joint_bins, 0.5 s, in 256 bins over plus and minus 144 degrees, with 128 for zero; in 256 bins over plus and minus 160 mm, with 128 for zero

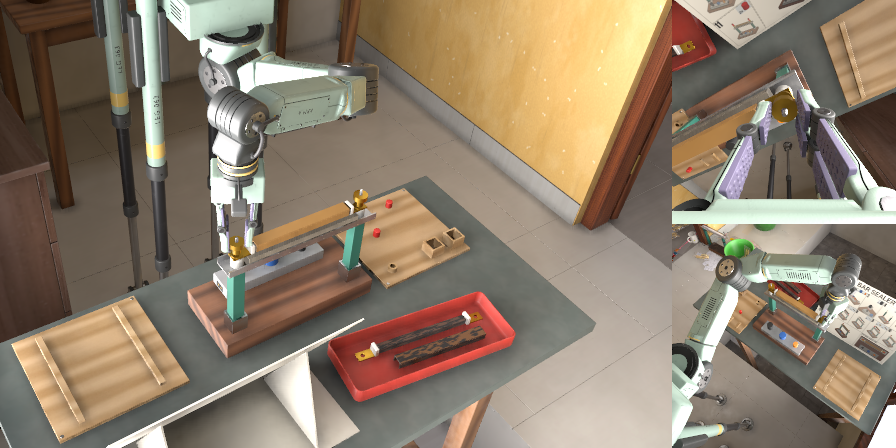R joints -19 109 73 86 71 107 -46, 691 -235 268, 0 0 -100, -45 -89 0, 26. Torso joints 619. Base. Camera 1525 -690 1166, -58 46 -67, 55 83 10

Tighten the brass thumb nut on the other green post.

129 128 128 128 129 129 184 42 127 128 128 128
